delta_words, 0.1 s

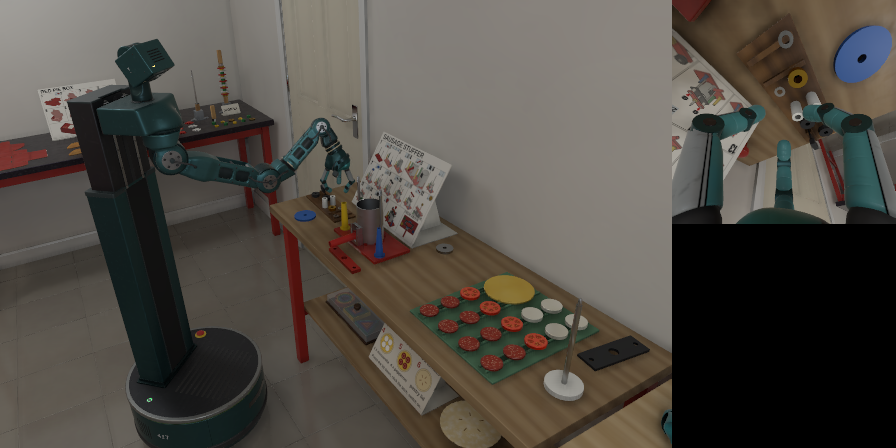R -32 803 1843, -2 97 22, -82 -15 56, 51, tips 0 -34 152, 30 17 152, -29 17 152. Base. Camera 906, -2 46 89, 100 5 0

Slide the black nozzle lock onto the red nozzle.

R left 2 down 1 away 3 open 1t500500500i500500500m500501500 B500500500
